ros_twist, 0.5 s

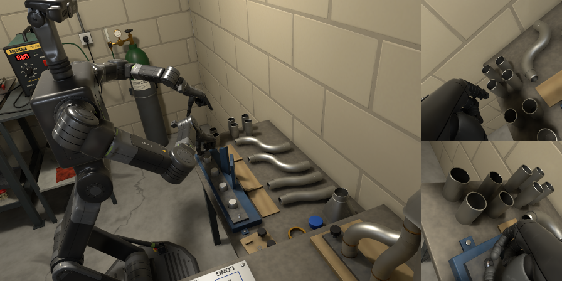R 421 142 36, -8 -3 -100, 82 57 -8, 3, tips 17 33 107, 18 58 108, 7 44 67, -10 41 60, -22 41 54. L 462 281 182, -1 1 -100, -100 -1 1, 72, tips 15 12 123, 16 -106 124, 6 -44 74, -10 -40 66, -21 -39 60. Base. Camera 181 -1060 876, 19 82 -53, 94 -31 -13

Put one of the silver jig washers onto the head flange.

right_twist: {linear: {x: -0.002, y: 0.001, z: -0.007}, angular: {x: 0.00, y: 0.00, z: 0.00}}
right_gripper: {position: 0.000}
right_thumb: {thumb_x: 0.000, thumb_y: 0.000, thumb_z: 0.000}
right_index: {index_x: 0.000, index_y: 0.000, index_z: 0.000}
right_middle: {middle_x: 0.000, middle_y: 0.000, middle_z: 0.000}
right_ring: {ring_x: 0.000, ring_y: 0.000, ring_z: 0.000}
right_little: {little_x: 0.000, little_y: 0.000, little_z: 0.000}
left_twist: {linear: {x: 0.000, y: 0.000, z: 0.000}, angular: {x: 0.00, y: 0.00, z: 0.00}}
left_gripper: {position: 0.072}
left_thumb: {thumb_x: 0.000, thumb_y: 0.000, thumb_z: 0.000}
left_index: {index_x: 0.000, index_y: 0.000, index_z: 0.000}
left_middle: {middle_x: 0.000, middle_y: 0.000, middle_z: 0.000}
left_ring: {ring_x: 0.000, ring_y: 0.000, ring_z: 0.000}
left_little: {little_x: 0.000, little_y: 0.000, little_z: 0.000}
cmd_vel: {linear: {x: 0.000, y: 0.000}, angular: {z: 0.000}}
